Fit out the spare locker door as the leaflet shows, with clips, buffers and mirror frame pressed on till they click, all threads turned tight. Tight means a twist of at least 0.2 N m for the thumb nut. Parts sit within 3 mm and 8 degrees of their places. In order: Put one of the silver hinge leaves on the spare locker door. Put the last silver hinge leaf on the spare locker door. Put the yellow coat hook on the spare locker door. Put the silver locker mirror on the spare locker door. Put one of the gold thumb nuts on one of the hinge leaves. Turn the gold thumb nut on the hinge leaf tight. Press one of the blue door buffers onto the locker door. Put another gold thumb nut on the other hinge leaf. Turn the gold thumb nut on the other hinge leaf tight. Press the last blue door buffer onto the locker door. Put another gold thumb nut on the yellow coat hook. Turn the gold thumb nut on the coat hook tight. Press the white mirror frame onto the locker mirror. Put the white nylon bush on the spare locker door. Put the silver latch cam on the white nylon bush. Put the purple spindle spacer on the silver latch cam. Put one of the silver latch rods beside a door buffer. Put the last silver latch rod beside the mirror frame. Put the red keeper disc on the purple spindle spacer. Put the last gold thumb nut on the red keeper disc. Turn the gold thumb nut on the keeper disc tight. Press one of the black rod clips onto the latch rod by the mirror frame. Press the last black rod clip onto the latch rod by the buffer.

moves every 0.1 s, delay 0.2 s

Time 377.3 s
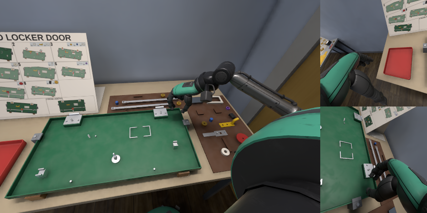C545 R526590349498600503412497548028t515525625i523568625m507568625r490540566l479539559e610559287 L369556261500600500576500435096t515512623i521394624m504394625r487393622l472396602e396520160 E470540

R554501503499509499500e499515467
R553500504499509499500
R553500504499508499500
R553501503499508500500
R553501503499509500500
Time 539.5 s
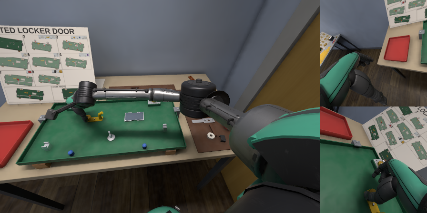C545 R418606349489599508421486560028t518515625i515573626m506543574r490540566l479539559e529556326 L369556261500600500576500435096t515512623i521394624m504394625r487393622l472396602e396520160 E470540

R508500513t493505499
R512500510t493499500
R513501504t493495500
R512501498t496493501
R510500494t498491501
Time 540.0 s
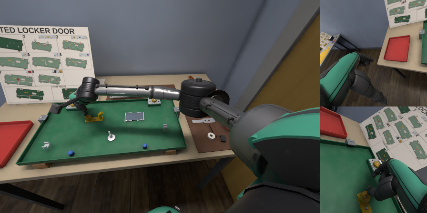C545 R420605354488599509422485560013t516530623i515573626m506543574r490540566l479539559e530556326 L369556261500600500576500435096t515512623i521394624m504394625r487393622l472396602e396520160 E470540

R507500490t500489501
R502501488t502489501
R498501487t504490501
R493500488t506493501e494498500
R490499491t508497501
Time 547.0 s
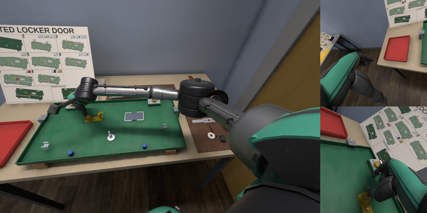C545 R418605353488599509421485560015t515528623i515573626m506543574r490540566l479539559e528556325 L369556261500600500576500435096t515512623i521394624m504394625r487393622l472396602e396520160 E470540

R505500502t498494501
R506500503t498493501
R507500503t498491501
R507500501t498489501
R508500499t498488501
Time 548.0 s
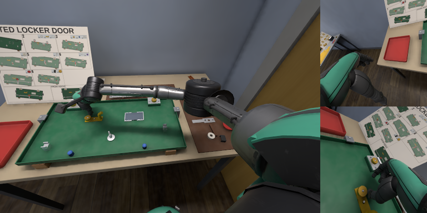C545 R423605354488599509421485560023t511520624i515573626m506543574r490540566l479539559e533556326 L369556261500600500576500435096t515512623i521394624m504394625r487393622l472396602e396520160 E470540

R502500494t505499501
R501499495t503504500
R499499495t500508500
R498500495t500508499
R498500494t501508499
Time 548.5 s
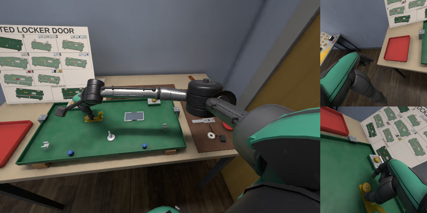C545 R424605351488599509421485560029t515514625i515573626m506543574r490540566l479539559e535557327 L369556261500600500576500435096t515512623i521394624m504394625r487393622l472396602e396520160 E470540

R496499495t502509499e497497500
R494499495
R493498495t505509499
R492499496t508510499
R491499497t509511499
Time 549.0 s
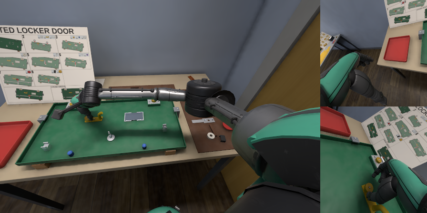C545 R423606349489599509421486560026t509517624i515573626m506543574r490540566l479539559e533556327 L369556261500600500576500435096t515512623i521394624m504394625r487393622l472396602e395520160 E470540

R500500500500500500500t511513499
Rt512515499
Rt511515499
Rt509515498
Rt509515498
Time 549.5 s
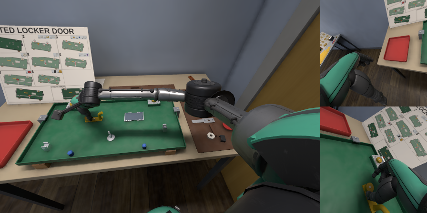C545 R423606349489599509421486560025t513518625i515573626m506543574r490540566l479539559e533557327 L369556261500600500576500435096t515512623i521394624m504394625r487393622l472396602e395520160 E470540

Rt509516498
R496499499t509516497
R498496499500499500500
R501493499499498499500t510517497
R500489499498496498500
R499488499497493496500t506514497
R501493497496492494500t497497501
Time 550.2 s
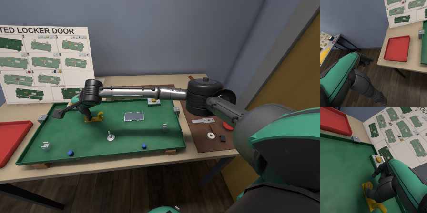C545 R424604349491599508420488558016t520527624i515573626m506543574r490540566l479539559e534556327 L369556261500600500576500435096t515512623i521394624m504394625r487393622l472396602e395520160 E470540

R503497495496492494500t493489502
R502505496497494495500t493488502
R501511499498497497500
R500513500
R500511500
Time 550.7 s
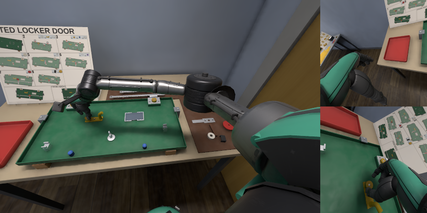C545 R425604347499600501412499548019t516524624i515573626m506543574r490540566l479539559e532553328 L369556261500600500576500435096t515512623i521394624m504394625r487393622l472396602e396520160 E470540

R500507500t499499500
hold
R500499500500499500500
hold
R500499500500500500500
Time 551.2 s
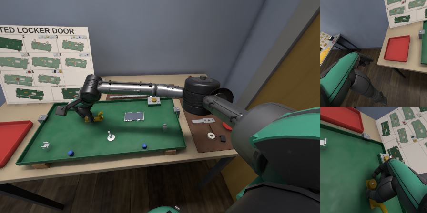C545 R425608347500600501412500547021t515521624i515573626m506543574r490540566l479539559e532554327 L369556261500600500576500435096t515512623i521394624m504394625r487393622l472396602e396520160 E470540

R501500500t500502500i500497500
R502500501t500505500i500494500
R503499503500501501500
R503499502t500504500i500494500
Rt500504500i500494500
Rt500504500i500498499
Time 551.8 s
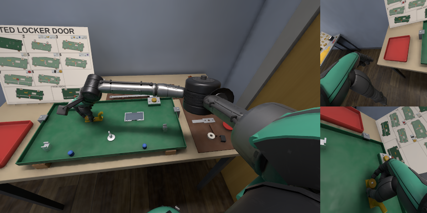C545 R426607348500600501412499548015t515525624i515568626m506543574r490540566l479539559e532554327 L369556261500600500576500435096t515512623i521394624m504394625r487393622l472396602e396520160 E470540

Rt500504500i500499499
Rt500501500
Rt501510497i502485496m500500499r500500499l500500499
Rt502523491i504472490m500500497r500500497l501500498
Rt504533485i507463483l501500497
Rm500500497r500500497
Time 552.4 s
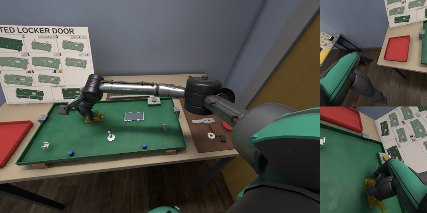C545 R426608348499600501412499548008t515531624i515565625m506543574r490540565l479539559e533555327 L369556261500600500576500435096t515512623i521394624m504394625r487393622l472396602e396520160 E470540

Rm500500497r500500497l501500497
Rm500500497r500500497
Rm500500497r500500497l500500498
Rm500500497r500500497l500500498
hold
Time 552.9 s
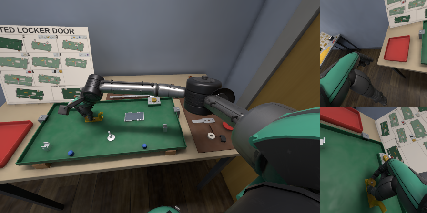C545 R426608348499600501412499548007t515531624i515564625m507544569r491540560l480539555e533555327 L369556261500600500576500435096t515512623i521394624m504394625r487393622l472396602e396520160 E470540

R501499500500501500500m500500497r499501498l500501498
R500499500500511500500
R500499500500522500500e492500498
R501499500500528500500t505533485m500501498r500502499l500501499
R501499500500529500500
R501499499500529499500
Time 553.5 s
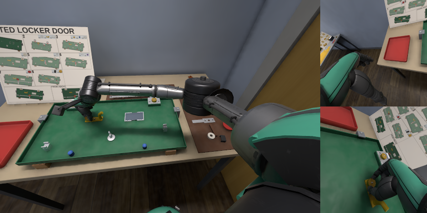C545 R426608348499600500421499561007t514531624i515563625m507544564r490541557l479540552e531555327 L369556261500600500576500435096t515512623i521394624m504394625r487393622l472396602e396520160 E470540

R501499500501529499500
R501499500501529499500e477499491
R501499500500528500500t511533485l500501500
R502499500500522500500
R502499499500515499500t514533485i506466483
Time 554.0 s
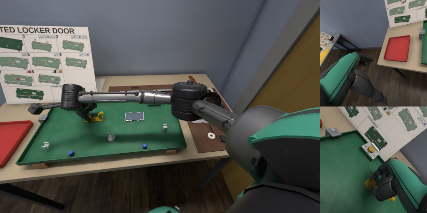C545 R426608347499600501463499593008t509531623i516563625m507545563r490542556l478541551e522556323 L369556261500600500576500435096t515512623i521394624m504394625r487393622l472396602e396520160 E470540

R502499499500511499500
R502499499500510499500t516534485
R501499499500498500500
hold
Rt517534484
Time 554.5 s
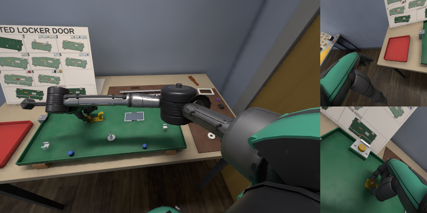C545 R426608347499600501491499600007t508531623i517563625m507545563r490543556l478542551e515557319 L369556261500600500576500435096t515512623i521394624m504394625r487393622l472396602e396520160 E470540

hold
hold
R501499499500502500500t517535484i505467484
R501499499500505500500
hold
Rt518535483
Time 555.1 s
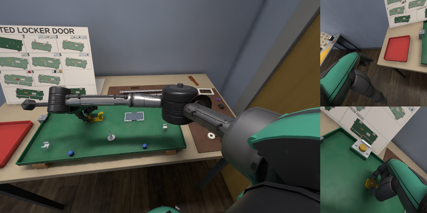C545 R426608348499600502486498599008t509531623i517563625m507545563r490543556l478542551e516557320 L369556261500600500576500435096t515512623i521394624m504394625r487393622l472396602e396520160 E470540

hold
hold
Rt510519494i502482494
Rt499500500i500499500
Rt500499500i500501500
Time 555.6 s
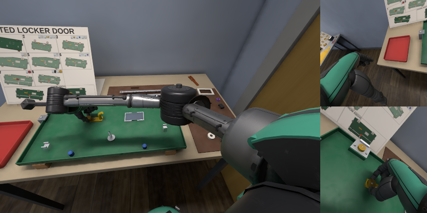C545 R426608347499600502489498599008t510531624i517563625m507545563r490543556l478542551e515557319 L369556261500600500576500435096t515512623i521394624m504394625r487393622l472396602e396520160 E470540

Rt500499500i500501500
Rt501498500i500501500
Rt501497500i500501500
Rt503492500i499508499m500499504r500499502l501498502
Rt503492501i498510499m500498507r500498506l501497503
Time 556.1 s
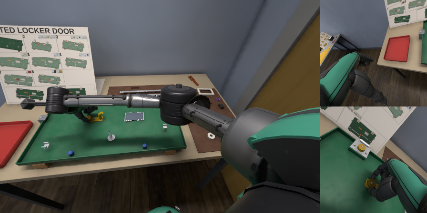C545 R426608347499600502490498599012t509528624i517566626m507545563r490543556l478542551e515557319 L369556261500600500576500435096t515512623i521394624m504394625r487393622l472396602e396520160 E470540

Rt503495500i498506499m500498507l500498505
Rt503498500i499501500m499500506
R500499500t502500500i500498500m499501504r500500502l501500503
R500498500m500501503r500500502l501500502
R500495500r500500502
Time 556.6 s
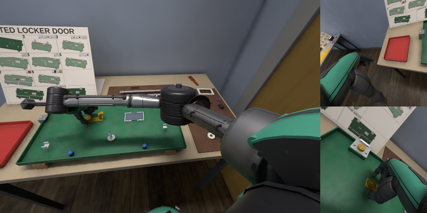C545 R426608347499600501490499599023t513520624i515575625m506543571r490541562l478539556e515557319 L369556261500600500576500435096t515512623i521394624m504394625r487393622l472396602e396520160 E470540

R500491500r500500502l500500502
R500484500r500500502
R500477500
R500472500
R500469501
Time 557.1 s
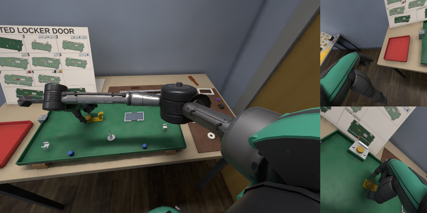C545 R426604347499600501490499599023t514520624i515573625m506543574r490540565l479539559e515556320 L369556261500600500576500435096t515512623i521394624m504394625r487393622l472396602e396520160 E470540

R500475500e499487504
R500487500
hold
hold
hold
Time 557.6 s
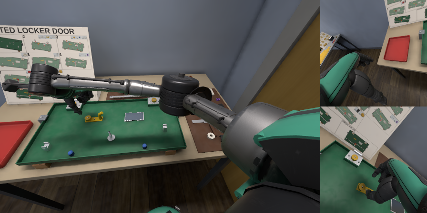C545 R425591347499600502490498599023t514520624i515573625m506543574r490541566l479539559e515550322 L369556261500600500576500435096t515512623i521394624m504394625r487393622l472396602e396520160 E470540

Rt501499500i500502500m500500501
Rt500492502i501510502m499501512
Rt500481502i503519502m498513534
Rt500474499i507526499m498542546
Rt501477497i506519498m499554536
Ri505511497m502546514
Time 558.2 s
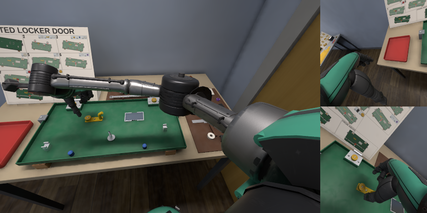C545 R425591347499600501490499599048t514506626i517590627m505550601r490541566l479539559e515550322 L369556261500600500576500435096t515512623i521394624m504394625r487393622l472396602e396520160 E470540

Rm502525501
hold
hold
R513500505t500506501i500501499m500498500
R526500511t500511501i500496499m500492500
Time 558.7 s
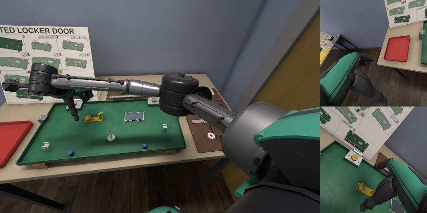C545 R425591347499600501490499599096t515488623i523601626m506606625r490541566l479539559e515550322 L369556261500600500576500435096t515512623i521394624m504394625r487393622l472396602e396520160 E470540

R538499517499501500500t499515501i500492499m500488500
R546499521t499506500i501492499m500488500
R550500522t500505500i501497500m500495500e548500513
R550500522t500501500e549497510
R550499522t500508500i500496500m500498500e548498506
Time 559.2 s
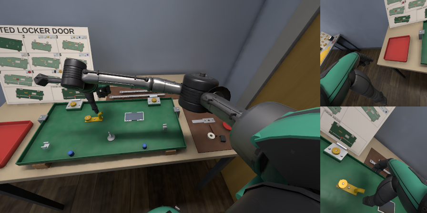C545 R443591355499600501491499600076t515502624i524592625m506593625r490541566l479539559e529552327 L369556261500600500576500435096t515512623i521394624m504394625r487393622l472396602e396520160 E470540

R550499522t500501500i500499500e547498503
R550499523500501500500t500505500i500499500m500497500e546496500
R550499523t500498500
R550499522499501499500t500498500i500499500
R550500522
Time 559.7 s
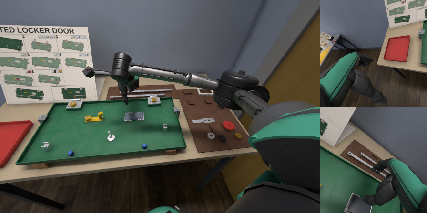C545 R470591368499600501491498600068t515507624i524590626m506590625r490541566l479539559e556551330 L369556261500600500576500435096t515512623i521394624m504394625r487393622l472396602e396520160 E470540

R550499523500501500500
R550499522
R550499523e536487486
R550500522e532486486
R550499522499501500500e530487485
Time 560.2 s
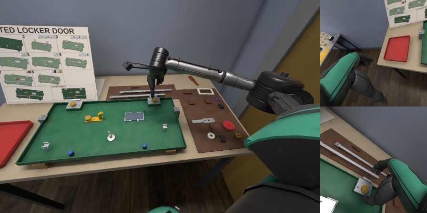C545 R498591380499600501492499600070t515505624i524590626m506589625r490541566l479539559e578547325 L369556261500600500576500435096t515512623i521394624m504394625r487393622l472396602e396520160 E470540

R550500522
R550498523500501500500
R550499523
R550499523
R550499522500501500500
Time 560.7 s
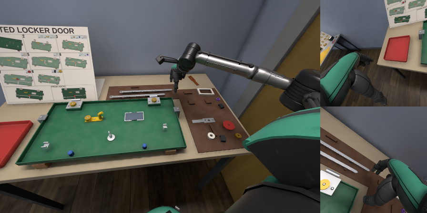C545 R525590392499600500493500600070t515505624i524590626m506589625r490541566l479539559e594541316 L369556261500600500576500435096t515512623i521394624m504394625r487393622l472396602e396520160 E470540

R550499522
R550499522
R550499522
R550500523500501500500
R549503522
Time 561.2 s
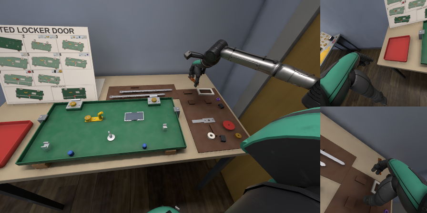C545 R552590405499600500494500600070t515505624i524590626m506589625r490541566l479539559e602537310 L369556261500600500576500435096t515512623i521394624m504394625r487393622l472396602e396520160 E470540

R547508521
R536522516
R522535510501501499500
R510536504
R503528501
